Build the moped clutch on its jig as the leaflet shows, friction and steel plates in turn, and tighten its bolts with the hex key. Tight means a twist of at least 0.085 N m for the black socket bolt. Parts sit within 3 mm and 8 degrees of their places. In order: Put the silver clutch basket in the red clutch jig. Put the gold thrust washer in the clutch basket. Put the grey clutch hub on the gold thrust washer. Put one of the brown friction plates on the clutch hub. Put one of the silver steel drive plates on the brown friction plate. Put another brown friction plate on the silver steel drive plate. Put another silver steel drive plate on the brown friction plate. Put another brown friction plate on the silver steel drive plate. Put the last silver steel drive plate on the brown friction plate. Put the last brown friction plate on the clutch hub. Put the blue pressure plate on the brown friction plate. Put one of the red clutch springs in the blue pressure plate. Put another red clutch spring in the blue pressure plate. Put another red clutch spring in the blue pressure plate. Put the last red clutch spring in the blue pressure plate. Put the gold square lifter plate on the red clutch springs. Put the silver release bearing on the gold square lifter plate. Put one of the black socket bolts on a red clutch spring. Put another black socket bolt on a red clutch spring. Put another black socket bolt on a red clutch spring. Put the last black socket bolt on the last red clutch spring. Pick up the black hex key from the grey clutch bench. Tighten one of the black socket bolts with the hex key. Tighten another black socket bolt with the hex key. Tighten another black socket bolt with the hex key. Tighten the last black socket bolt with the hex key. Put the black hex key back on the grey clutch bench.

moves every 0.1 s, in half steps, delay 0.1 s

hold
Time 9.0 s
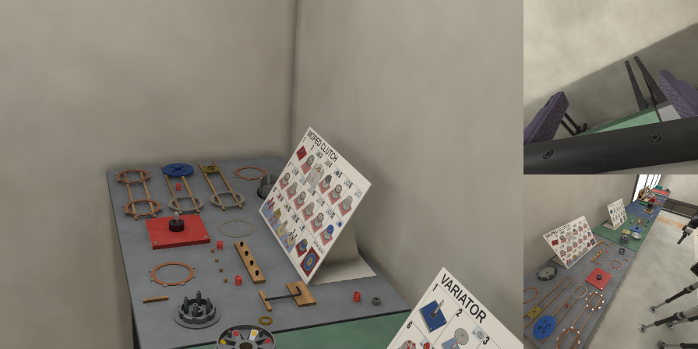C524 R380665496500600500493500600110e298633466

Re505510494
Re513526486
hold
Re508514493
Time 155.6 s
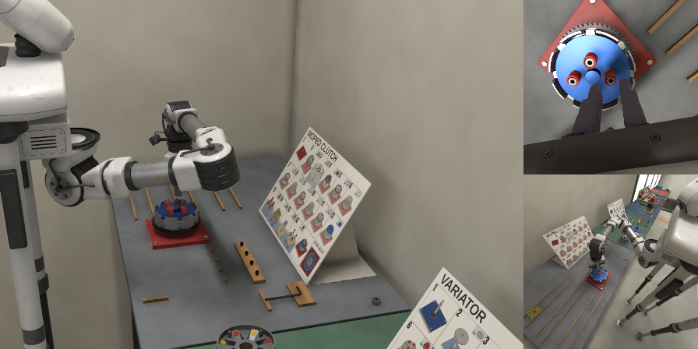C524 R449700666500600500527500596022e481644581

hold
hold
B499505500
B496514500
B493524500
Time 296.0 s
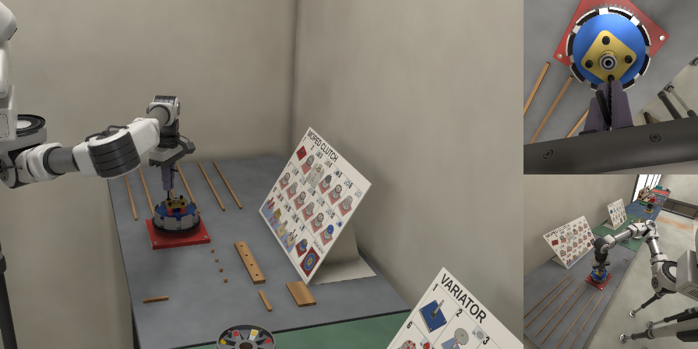C524 R441696664500600500458500409004e427635574

R500500500502520501500
R500500500502530501500
R498500499500534500500
R498500499500536500500
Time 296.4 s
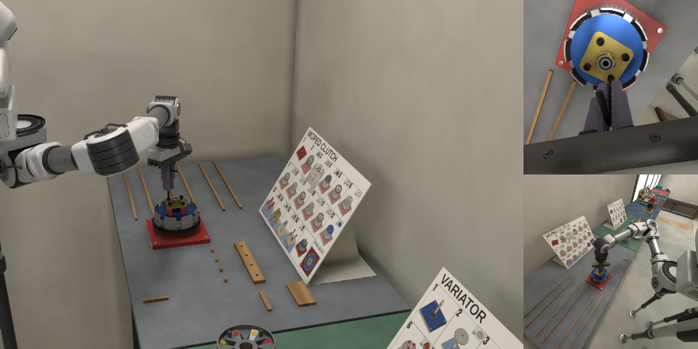C524 R441696664499600501444500417004e427634574

R498500499500536500500e501504498
R500500500500536500500e508522497
R500500500500536500500e506516501
R500500500499536502500
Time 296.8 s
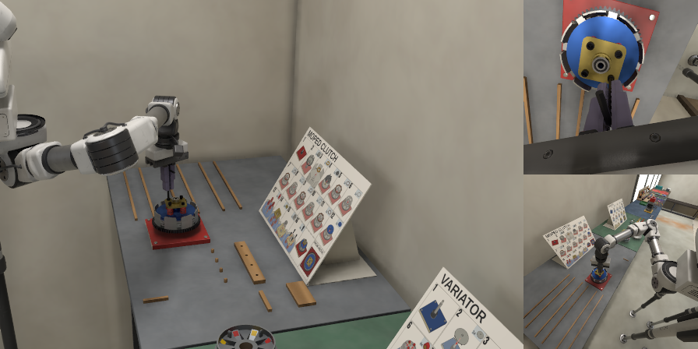C524 R441696664500600501424500435004e427634574

R498500499499530502500
R498500499500520500500
R499500497500514500500
R499500497500512500500
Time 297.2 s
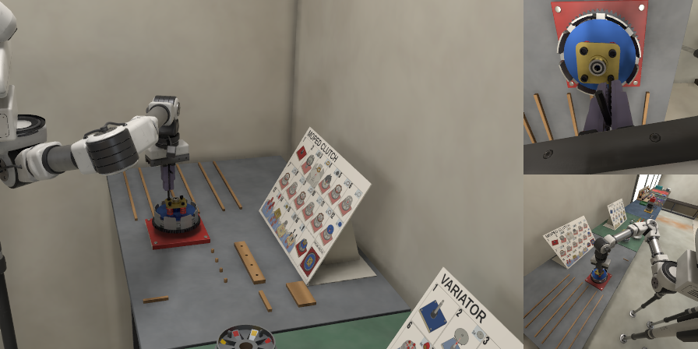C524 R441696664500600500412500452004e426633574

R498500499499512502500
R498500499499512502500
R500500500500498500500
hold
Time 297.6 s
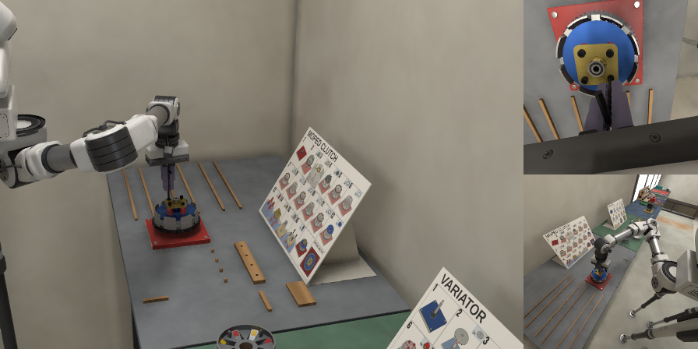C524 R441696664500600501408500460004e426632574

hold
hold
hold
R500492500
R500484500500492500500
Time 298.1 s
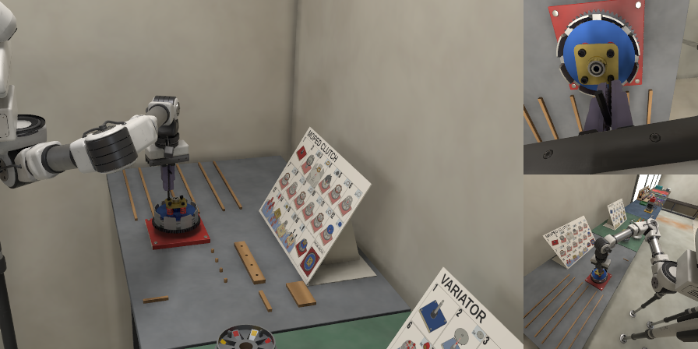C524 R441696664500600501410500457004e426632574

R500482500500454500500
R502486501498412499500
R502492501498390499500e519544502
R501498503499386502500
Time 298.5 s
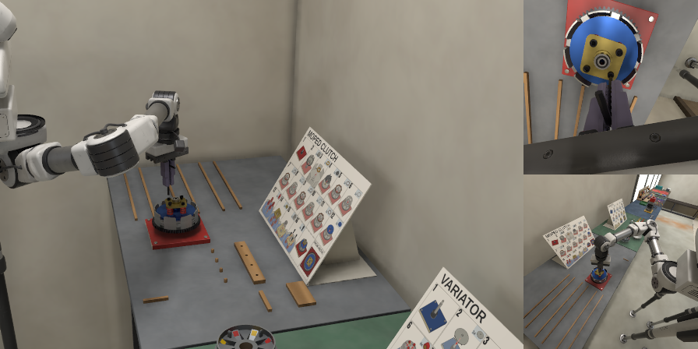C524 R441693664500600500436500423004e427634574

R500500500499386502500
R501500498500388500500
R500500496501388498500
R501500494500386500500
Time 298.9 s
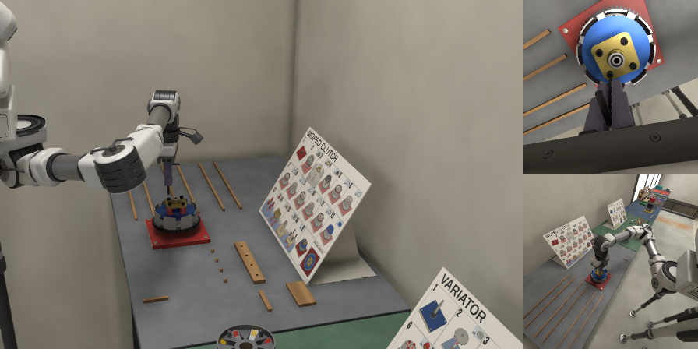C524 R441692664500600500515500401004e430644574

R502500492500386500500e498510495
R502500492500386500500e496506494
R501500489500386500500e494504490
R502500487500386500500e492500489
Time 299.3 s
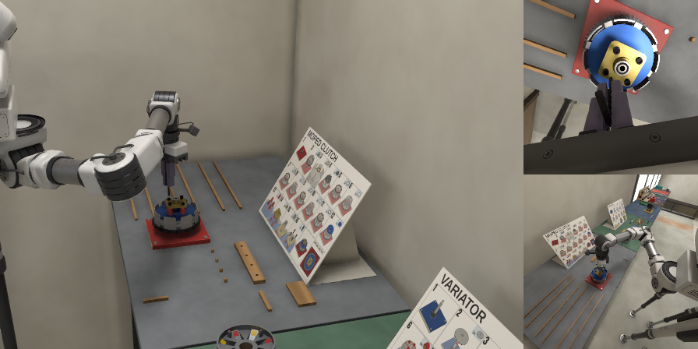C524 R442693662500600500584500446004e430648573

R502500487500388500500e494510488
R502500487500388500500e491498487
R502502487500386500500e490496489
R502500486500386500500e488494488
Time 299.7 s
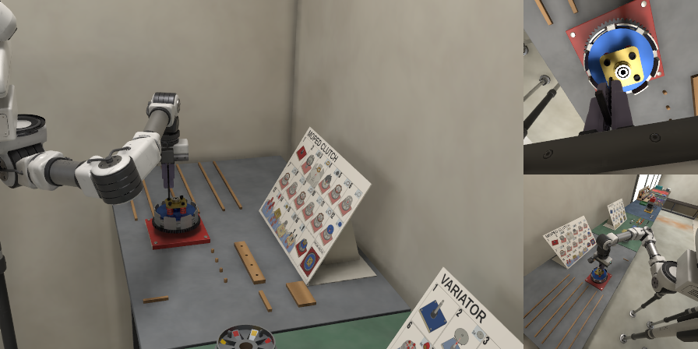C524 R442693659500600501596500526004e429648571

R502500486500386500500e490500489
R502498487500386500500e495512491
R501500489500386500500e494498495
R502502492500386500500e495500496
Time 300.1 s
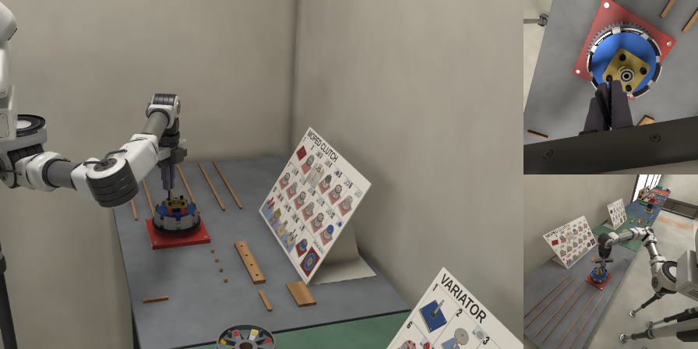C524 R442693657500600501544499590004e427649568

R501502494500386500500e495492497
R500502496500386500500e496496498
R502502496498386499500
R501502498500386500500e500502500
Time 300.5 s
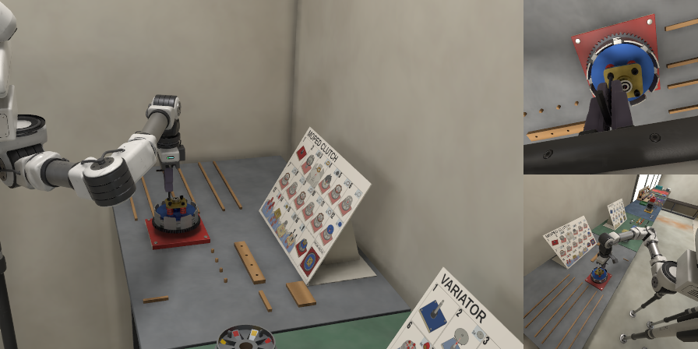C524 R443693655500600501462499592004e426648567

R502504501500388500500e500500500
R501504498500396500500
R500502500500432500500
hold
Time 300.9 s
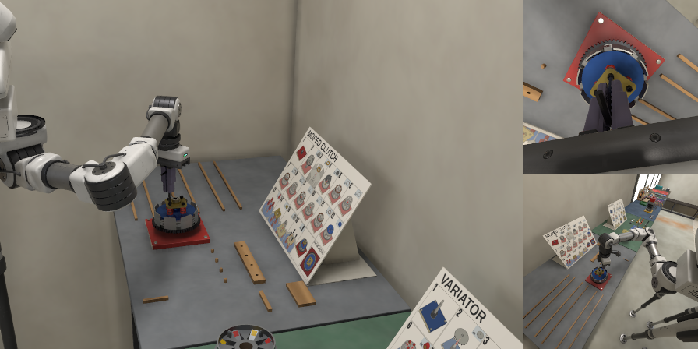C524 R443694655499600501408499539004e426651567

R500500500
hold
R500500500500500500500
hold
R500502500
R500504500
R501506498
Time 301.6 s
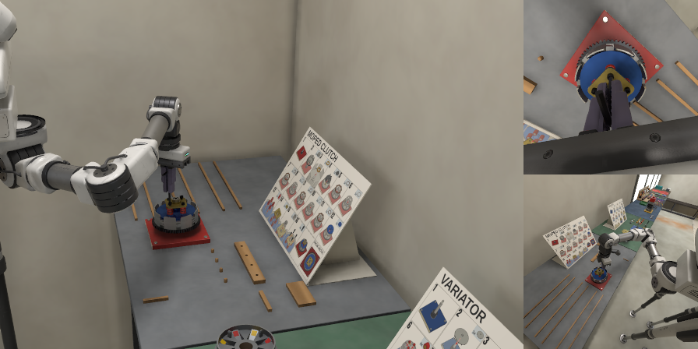C524 R443694655499600500406499535004e427652567

R500506500
R500506500500524500500
R500504500500568500500
R500500500500598500500
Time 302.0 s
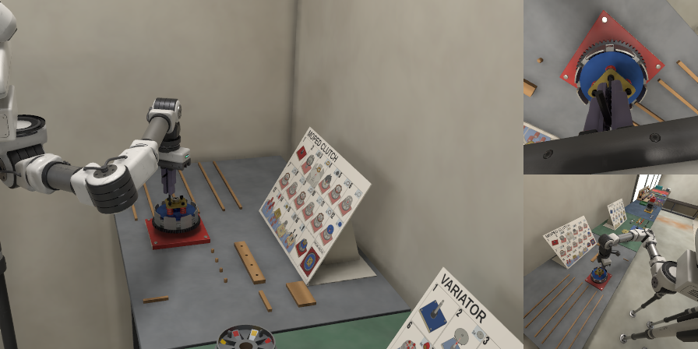C524 R443695655499600500409499541004e426652567

R499500502500608500500
R499500502500610500500e488454501
R500500500500610500500
R500500500500610500500
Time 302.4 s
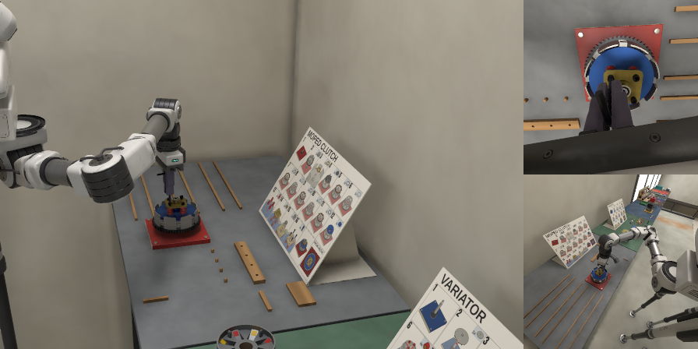C524 R443695655499600501463499593004e424644566

R500500500500612500500
R500500500500612500500
R500500500500610500500
R500500500500610500500e497488505
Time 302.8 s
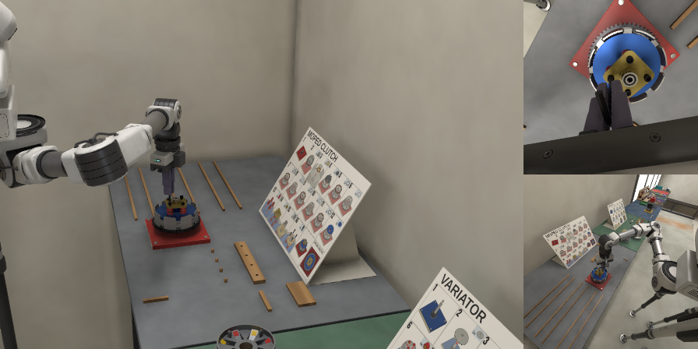C524 R443695656500600501543499590004e422636567

R500500500500610500500e499496502
R500500500500610500500e505510503
R500500500500610500500
R500500500500610500500e503502504
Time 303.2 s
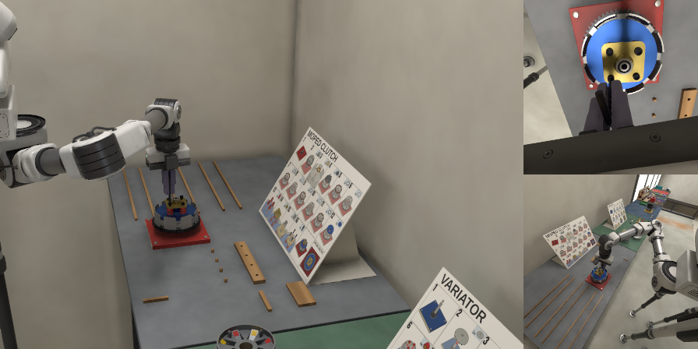C524 R443695656500600501595500530004e421634567

R500500500500612500500e503502504
R500500500499612502500e501496503
R501500498499610502500e501498503
R501500498500610500500e502504501
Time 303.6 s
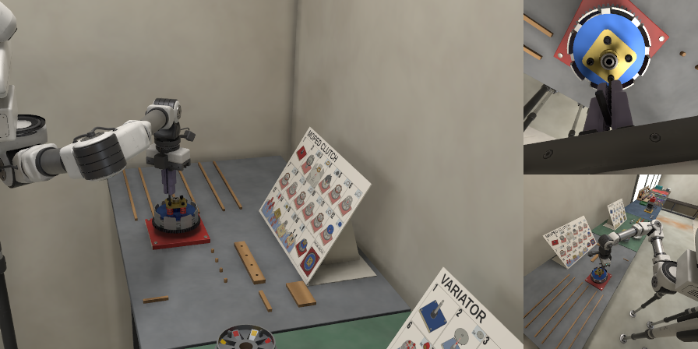C524 R443695656500600501587500450004e421634567

R501500498500610500500e503508499
R501500498500610500500
R500500500500610500500e501500503
R500500500500612500500e499498502
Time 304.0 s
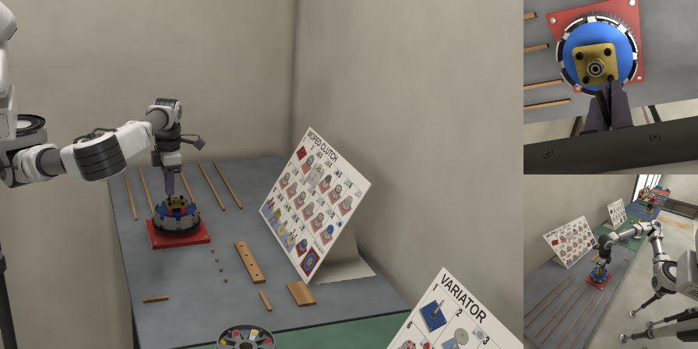C524 R443695656500600501523501403004e421633567

R501500498500612500500e502504501
R499500497500610500500e498498499
R498500499500610500500e503508499
R498500499500610500500e502504501
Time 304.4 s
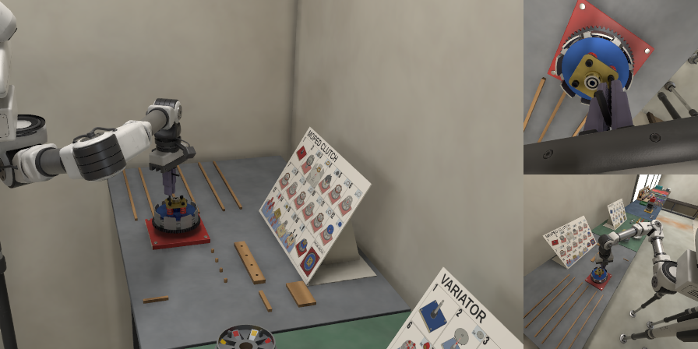C524 R443695655500600500445500417004e421634567

R500500500499610502500
R500500500499586502500
R500500500500544500500
hold
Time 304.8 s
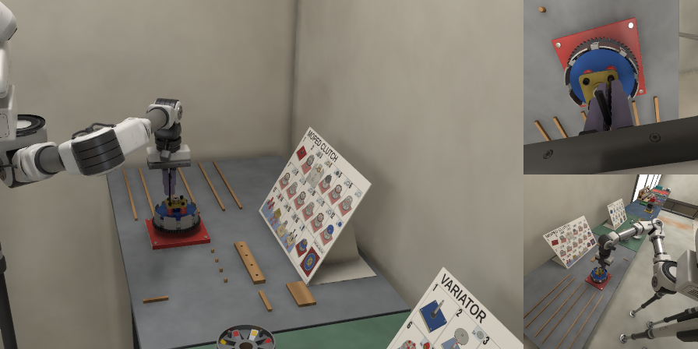C524 R443696655499600500403499477004e420631568

hold
R500494500
R500490500500492500500
R500492500500452500500
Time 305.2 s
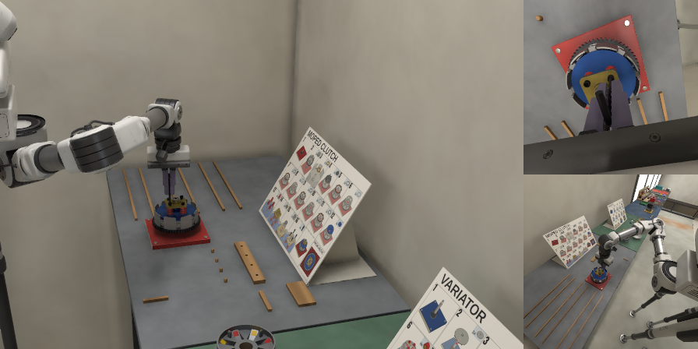C524 R443695655499600500402499482004e420630568

R500498500500406500500e514540493
R502500501500386500500
R502500501500382500500
R501500503500382500500e518548500
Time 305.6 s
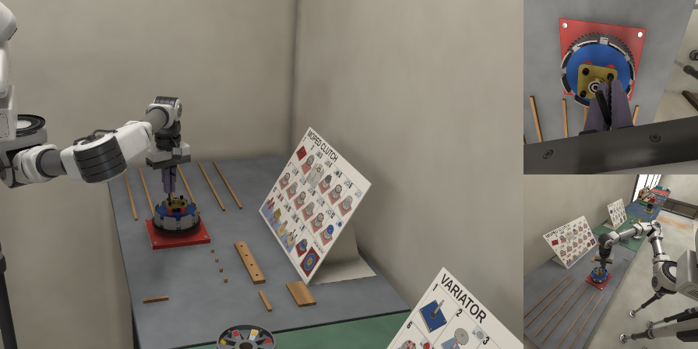C524 R443694655499600500427500432004e422636567

R501500503501382498500
R500502500500382500500
R500500500500380500500
R499500502500380500500
